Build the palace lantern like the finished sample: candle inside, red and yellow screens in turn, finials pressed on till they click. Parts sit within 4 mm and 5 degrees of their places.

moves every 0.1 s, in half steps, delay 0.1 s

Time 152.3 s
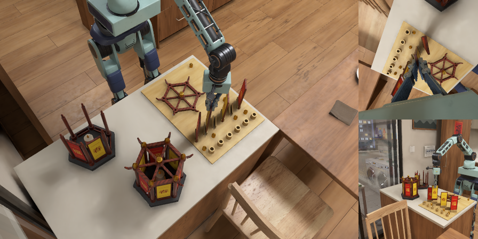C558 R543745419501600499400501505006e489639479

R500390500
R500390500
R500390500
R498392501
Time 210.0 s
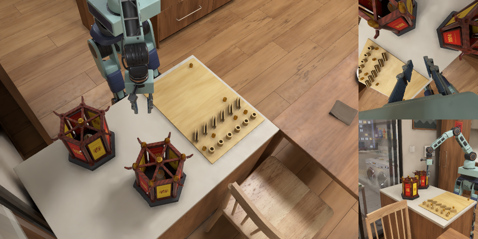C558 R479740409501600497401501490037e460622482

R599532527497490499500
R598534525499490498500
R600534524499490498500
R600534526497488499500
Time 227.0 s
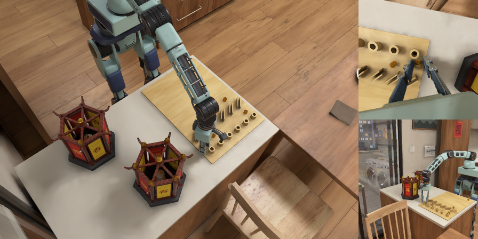C558 R542790395510599495461500408033e488680460

hold
hold
hold
hold
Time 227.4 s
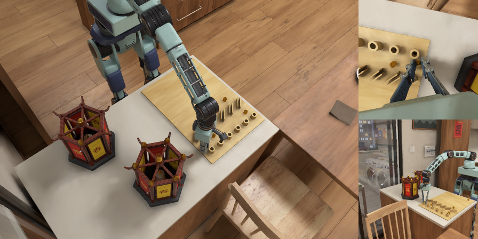C558 R542790395510599496462500408017e488680460

hold
hold
hold
R500486500
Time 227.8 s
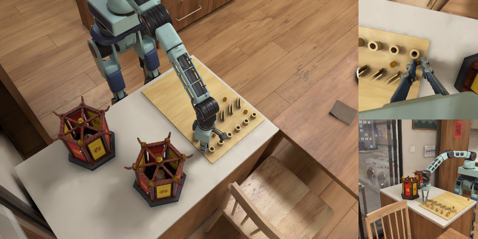C558 R542790395510599495461500408017e488680460

R497470499
R487452501
R472444506
R447438509502498499500
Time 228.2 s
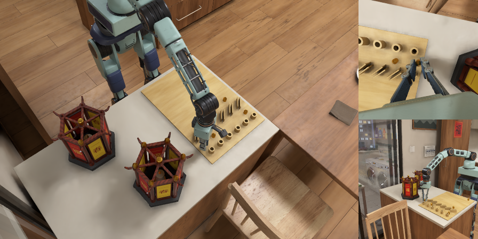C558 R540783395510599495462499408017e487674460

R426438513502496499500
R416438515502494499500
R415436518503494501500
R417438517503496501500
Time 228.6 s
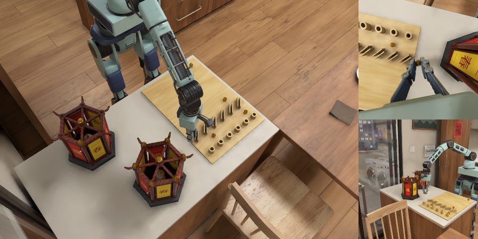C558 R524769398511599495465499407017e476655461

R415438516501496502500
R416438515501494502500
R416436515503494501500
R416436515503496501500
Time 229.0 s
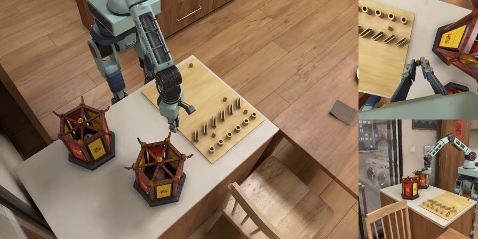C558 R506755401511599495468499405017e463639467

R415436516502496499500
R415436516502494499500
R415438516501494502500
R412442510501494502500
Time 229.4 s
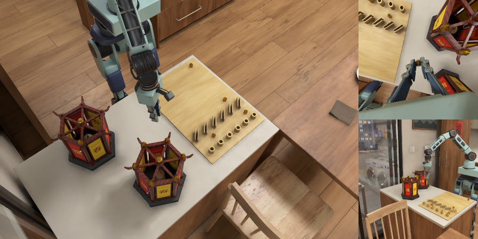C558 R487742404511599496472499404017e451628474

R410448505e447474529
R404458494502496499500e448486520
R400468485502494499500
R400482474500494500500
